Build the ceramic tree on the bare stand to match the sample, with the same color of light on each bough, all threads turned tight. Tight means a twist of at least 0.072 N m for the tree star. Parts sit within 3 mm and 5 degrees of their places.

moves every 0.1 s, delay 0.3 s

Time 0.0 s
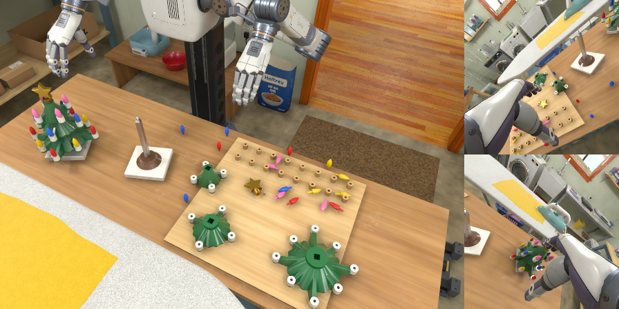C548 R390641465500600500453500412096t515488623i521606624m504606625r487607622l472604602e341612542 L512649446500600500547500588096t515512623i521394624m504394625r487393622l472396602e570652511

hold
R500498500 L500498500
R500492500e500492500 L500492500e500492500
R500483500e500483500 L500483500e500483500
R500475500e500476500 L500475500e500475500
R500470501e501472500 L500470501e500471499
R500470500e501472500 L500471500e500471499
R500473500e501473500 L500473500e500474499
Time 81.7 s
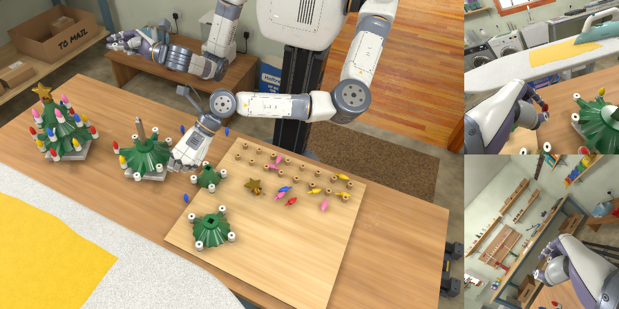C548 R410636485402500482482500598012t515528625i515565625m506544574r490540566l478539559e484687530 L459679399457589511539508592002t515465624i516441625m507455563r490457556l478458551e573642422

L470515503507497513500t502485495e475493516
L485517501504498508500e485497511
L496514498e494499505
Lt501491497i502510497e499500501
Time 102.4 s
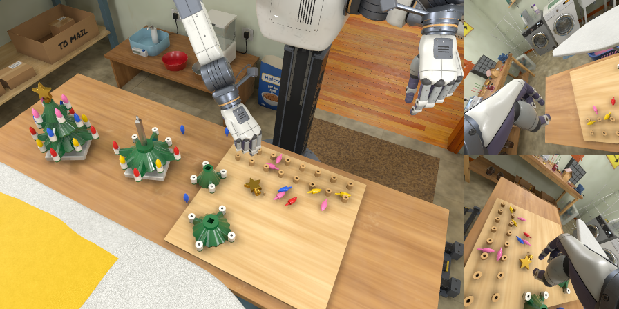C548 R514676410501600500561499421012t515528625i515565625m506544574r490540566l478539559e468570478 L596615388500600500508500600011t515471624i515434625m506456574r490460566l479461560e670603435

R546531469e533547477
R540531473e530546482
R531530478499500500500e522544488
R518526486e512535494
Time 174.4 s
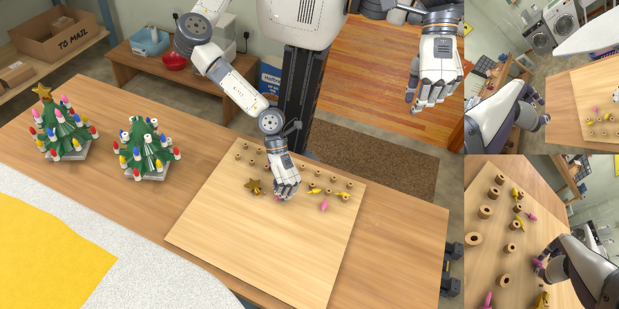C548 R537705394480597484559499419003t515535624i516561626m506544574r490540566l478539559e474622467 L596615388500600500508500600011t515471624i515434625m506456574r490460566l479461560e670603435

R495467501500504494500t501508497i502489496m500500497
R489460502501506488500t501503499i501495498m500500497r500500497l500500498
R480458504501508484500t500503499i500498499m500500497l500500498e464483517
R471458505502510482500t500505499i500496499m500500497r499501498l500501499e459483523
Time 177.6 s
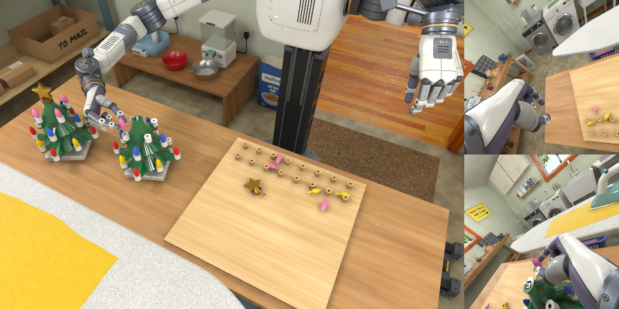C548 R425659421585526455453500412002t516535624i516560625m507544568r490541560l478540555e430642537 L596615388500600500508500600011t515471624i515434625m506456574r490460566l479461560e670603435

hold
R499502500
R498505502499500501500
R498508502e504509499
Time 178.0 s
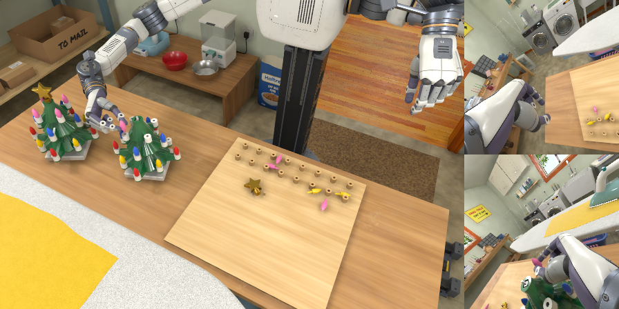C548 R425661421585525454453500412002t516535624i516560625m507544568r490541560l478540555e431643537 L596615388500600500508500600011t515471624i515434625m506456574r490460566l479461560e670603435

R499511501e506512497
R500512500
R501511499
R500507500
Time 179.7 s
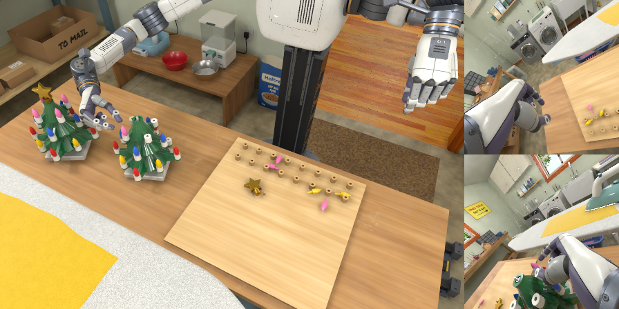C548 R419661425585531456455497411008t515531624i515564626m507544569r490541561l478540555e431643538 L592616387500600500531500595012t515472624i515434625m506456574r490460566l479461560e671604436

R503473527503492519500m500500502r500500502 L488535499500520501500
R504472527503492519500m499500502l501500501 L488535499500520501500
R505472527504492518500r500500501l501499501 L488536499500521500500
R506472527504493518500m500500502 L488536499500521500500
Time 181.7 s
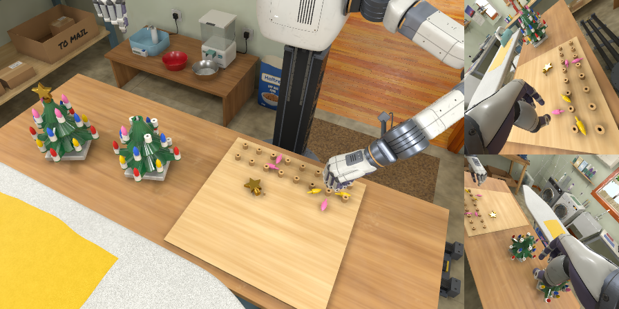C548 R427616475503600499510499401011t515529624i515566625m507544575r490540566l479539560e426607571 L570684386500600500599500487012t515472624i515434625m506456574r490460566l479461560e659622426

R500500500 L497522500499513500500
L500518500499507500500
L501510500
hold
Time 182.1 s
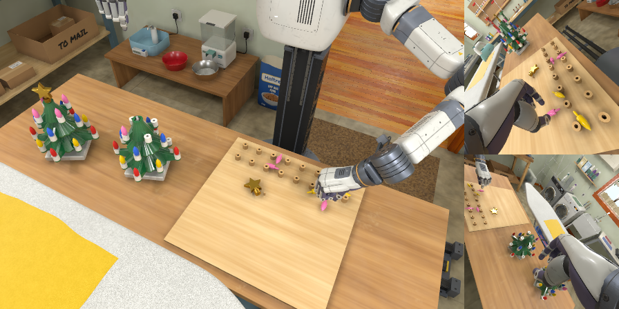C548 R427616476500600500512500401011t515529624i515566625m507544575r490540566l479539560e426607571 L568696386500600501592500462012t515472624i515434625m506456574r490460566l479461560e650629422

hold
hold
L500505499
L499510498501499500500
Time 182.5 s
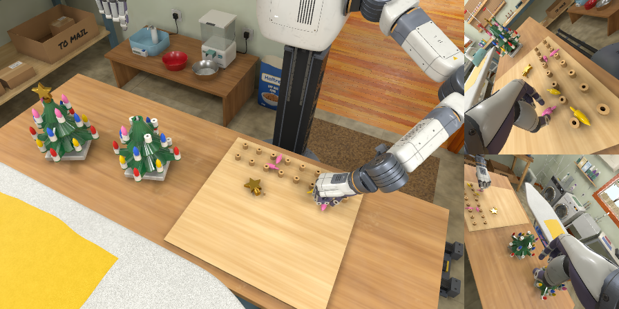C548 R427615476500600500512500401011t515529624i515566625m507544575r490540566l479539560e426607571 L568701386500600500590500456012t515472624i515434625m506456574r490460566l479461560e648631422

L499514499
L500512499
L500508500
hold
hold
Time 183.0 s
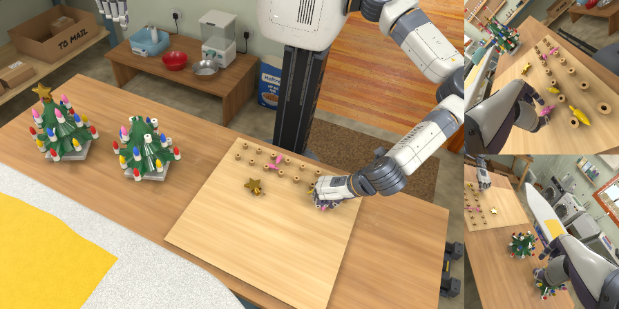C548 R427615476500600500512500401011t515529624i515566625m507544575r490540566l479539560e426607571 L567704385500600501590500457012t515472624i515434625m506456574r490460566l479461560e647633422

hold
Lt500495500i500504500
hold
L501502501t500494500i500504500
Lt501492498i501507498
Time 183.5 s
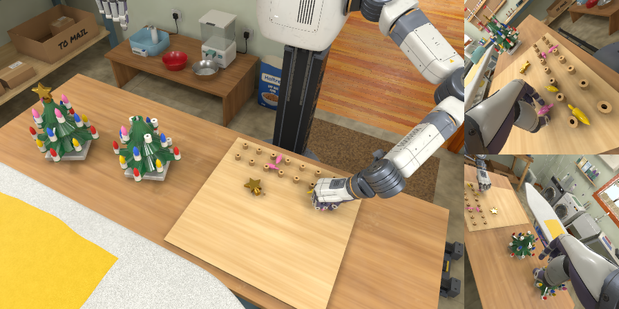C548 R427615476500600500512500401011t515529624i515566625m507544575r490540566l479539560e426607571 L567706385500600500590500457013t515473624i515435625m506456574r490460566l479461560e646634422

L500502501t503476491i504522491m500500498r500500498l500500498
L499500501t505464483i507532483m500500497r500500497l500500497
L499491501t503470487i505527487m500500497
L498480501499500501500t503470487i505528486m500500497r500500497l501500497
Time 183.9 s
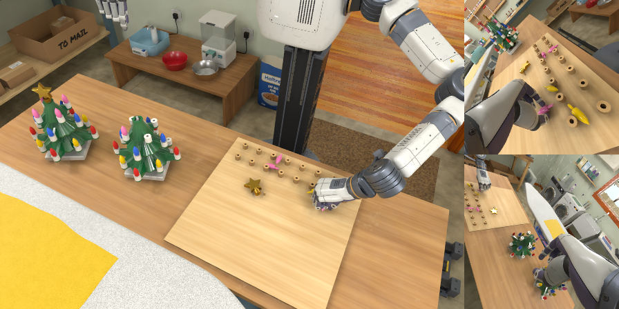C548 R427615476500600500512500401011t515529624i515566625m507544575r490540566l479539560e426607571 L568706385500600500590500457006t515469625i516440625m506456574r490460566l479461560e646634422

L492472504494501504500t503472487i505526487m500500497r500500497e512485502
L483471509490502507500t503475489i504523489m500500497l500500498
L470471516487504510500t504479492i503519492m500500497r500500497l500500498
L460472519485504512500t503483494i502516494m500500497l500500498
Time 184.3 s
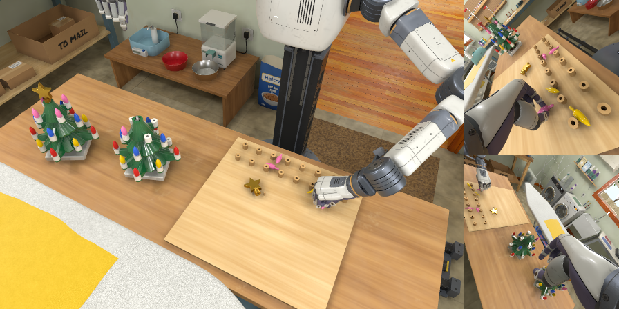C548 R427616476500600500512500401011t515529624i515566625m507544575r490540566l479539560e426607571 L567703386500600500590500457001t515465624i517442624m506456571r490460563l479461557e647633422

L453474522484504512500t503485495i501514495m500500497r500499497l500499498
L452475522485503512500t503488496i498512496m500500497l500499498
L451477523486504512500t503489497i500510497m500500497
L450478523486504512500t503491497i501508497m500499498r499499499l500499499e485502492
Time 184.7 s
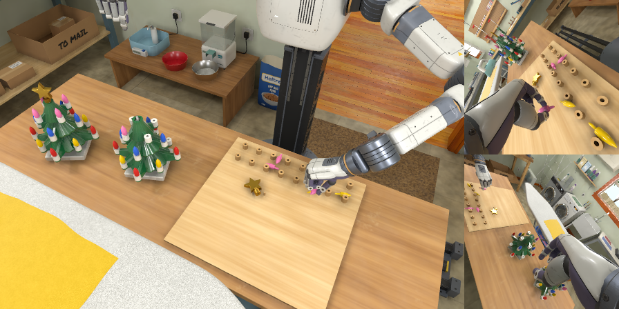C548 R427615476500600500512500401011t515529624i515566625m507544575r490540566l479539560e426607571 L557691390488598485588503453001t514465624i520442625m506456567r491460559l479460554e651629423

L449480523486504511500t502492497i501507497r499499499l500499499
L449480523486503511500t501494498i501506498
L449481523486503511500t500492498i501508498r500499499
L449481523486503511500t501486495i502513495
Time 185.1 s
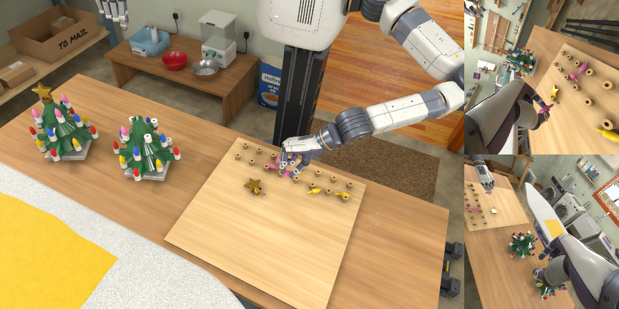C548 R427615476500600500512500401011t515529624i515566625m507544575r490540566l479539560e426607571 L537682398472590467585507448003t516466624i516441625m506455563r490459557l479459552e648630421

L449482523486503511500t501482494i503518493
L449483522486503511500t502484494i503516493
L448483523485504511500i503515494
L448483522485504511500t501484495r500499500
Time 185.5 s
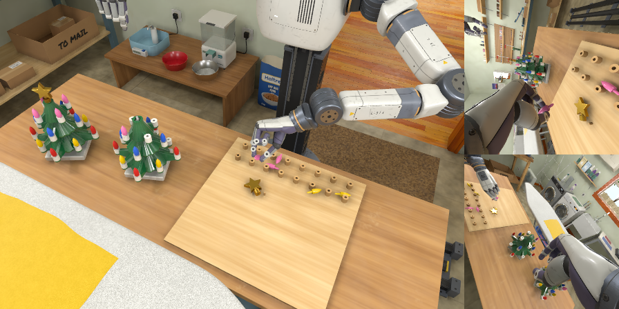C548 R427616476500600500512500401011t515529624i515566625m507544575r490540566l479539560e426607571 L517674406459578453582509443003t516466624i516441625m506455563r490458556l478458551e637634417

L447485522485503511500t501483494
L448486522486503511500i502516494
L447487523485503511500
L448487522485503511500t502484495i502514495
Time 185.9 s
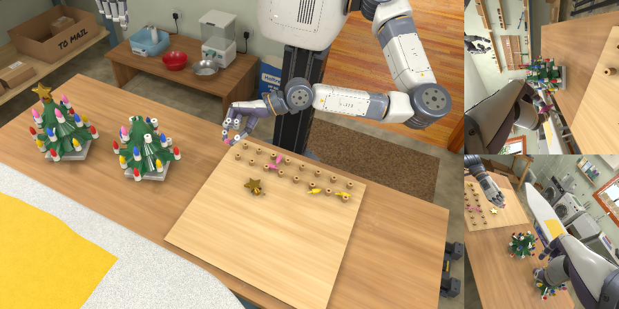C548 R427615476500600500512500401011t515529624i515566625m507544575r490540566l479539560e426607571 L497667415446561442577509437003t516466624i517442624m506455563r490457556l478458551e621644417

L447488523485503511500t502486495i502513495
L446489523485504512500t502487496i502512496
L446492523484504512500t501489497i501511496
L448495521484504512500i501510497
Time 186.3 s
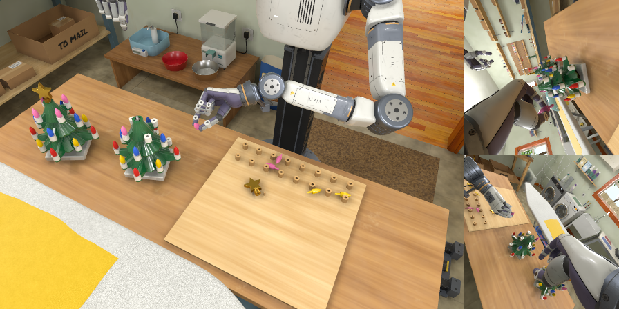C548 R427615476500600500512500401011t515529624i515566625m507544575r490540566l479539560e426607571 L476661423436541435574507433002t515466624i516442625m506455563r490457556l478458551e603654422

L455502518484504512500t501490497
L466508513486503511500t501491497i501509497
L480515508490502507500t501493498i501507498
L493515504t501494498i501506498
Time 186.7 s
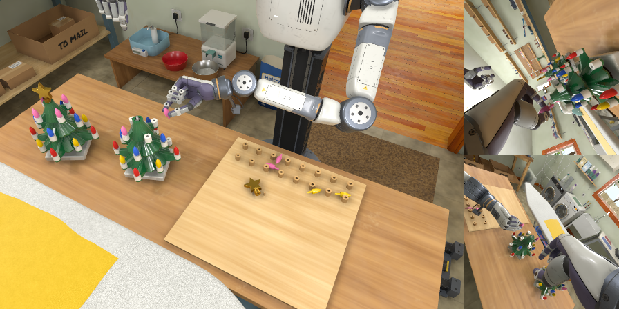C548 R427615476500600500512500401011t515529624i515566625m507544575r490540566l479539560e426607571 L455656431429517432569504428003t516466624i516442625m506455563r490457556l478458551e585662431

L499511500i501505498
Lt501495499m500501501r500501501l500500501
Lt500494498i501506498
Lt500490497i501510497
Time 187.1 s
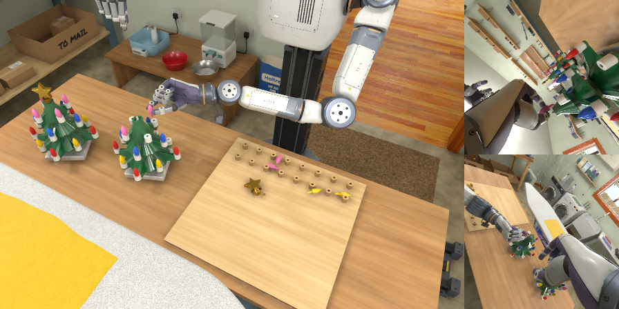C548 R427616476500600500512500401011t515529624i515566625m507544575r490540566l479539560e426607571 L446660435426500433567501426003t516466624i516441625m506455563r490457556l478458551e578668441

Lt501486496i502513496r499499500
L501501500i502514495m500499499r499499499l500500499
L502503501i502513495
L502506501t501489497i502511496
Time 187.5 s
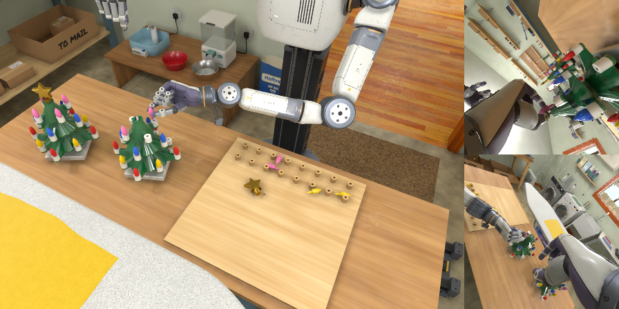C548 R427616476500600500512500401011t515529624i515566625m507544575r490540566l479539560e426607571 L446661435426500433567501426003t515466624i516441625m507456564r490458557l478458552e578669442

L501509501t501491497i501508497
L500511500t501493498i501506498
L500511501t501494498i501505498l501500500
L500508500m500501501r500500501l501500501
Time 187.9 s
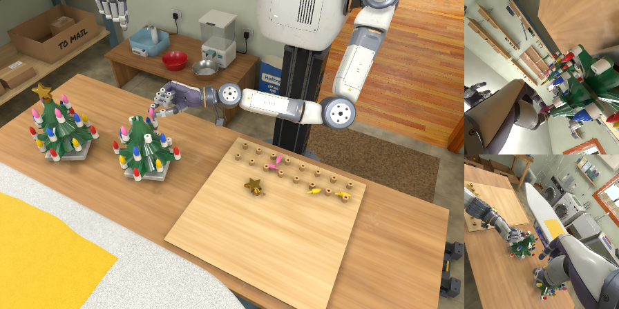C548 R427615476500600500512500401011t515529624i515566625m507544575r490540566l479539560e426607571 L446662435426500433567501426003t515466624i516442625m507455563r489457556l478458551e579670443

hold
L500501500t501491497i501509497
Lt501486496i502513496
Lt501485495i502515495m500499500r500500499l500500499
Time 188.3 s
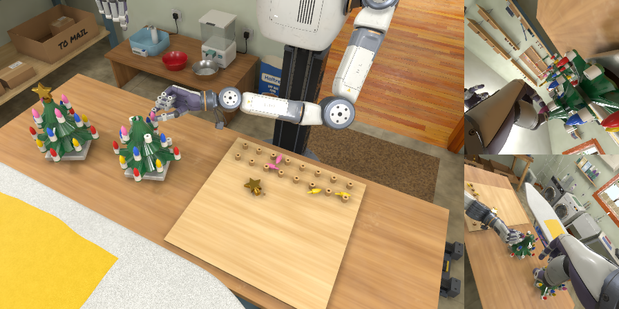C548 R427616476500600500512500401011t515529624i515566625m507544575r490540566l479539560e426607571 L446666435426500433567501426003t515466624i516441625m507455563r489457556l478458551e579671445

Lt501488496i502511496
Lt501496499i501504499m500500499l501500500
Lt500502500i500498500m500501500r500500501l500500501
Lt500504500i499496500r500500501
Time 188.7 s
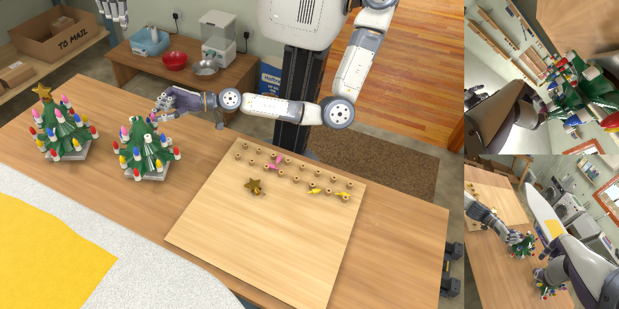C548 R427615476500600500512500401011t515529624i515566625m507544575r490540566l479539560e426607571 L446666435426500433567501426002t515466624i516442625m507456564r490457557l478458552e579672445

Lt500504500i499496500
hold
Lt500502500i500498500m500500502r500500502l501502502
Lt500502500i500498500m500501507r500503504l501501503
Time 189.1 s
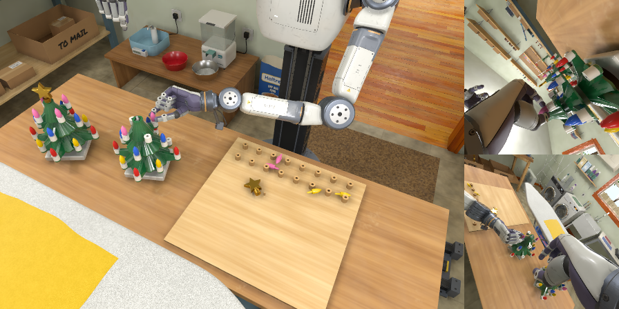C548 R427615476500600500512500401011t515529624i515566625m507544575r490540566l479539560e426607571 L446666436426500433567501426005t515468624i516440625m507456563r490457557l478458552e579672445

L501500501i500498500m500500505r500503504l501502505
L507496506i500498500m500500503r500500502
L514491512499501500500m500500502r500500502l501501504
L521490512496505497500r500500502l500500502
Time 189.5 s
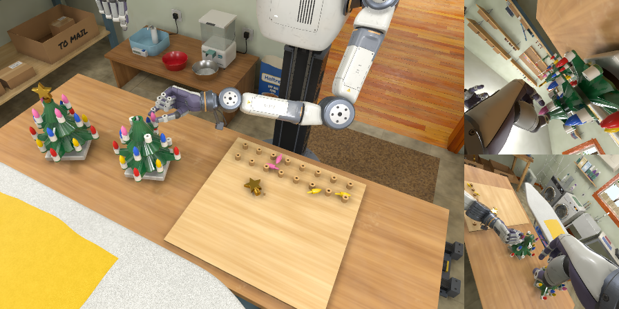C548 R427615476500600500512500401011t515529624i515566625m507544575r490540566l479539560e426607571 L446666435426500433567501426010t515471624i515436625m507457566r490458559l478460554e579672445

L525493506493508494500m499500502r500501503l500500502
L531497498490511492500m499500502r500500502
L537501493488513490500m500500502r500500502
L542503489488514490500m500500502
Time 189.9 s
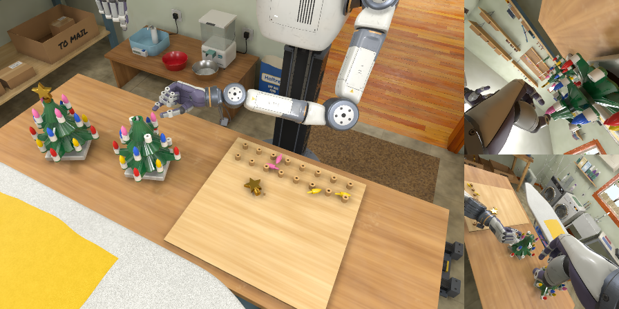C548 R427616476500600500512500401011t515529624i515566625m507544575r490540566l479539560e426607571 L450664439424500435565499424012t515472624i515434625m507457570r490460563l479461559e583671442

L545503487487514489500m500500502
L547505486488514489500
L547505484487514489500m500499501
L547506482488514489500m500499501
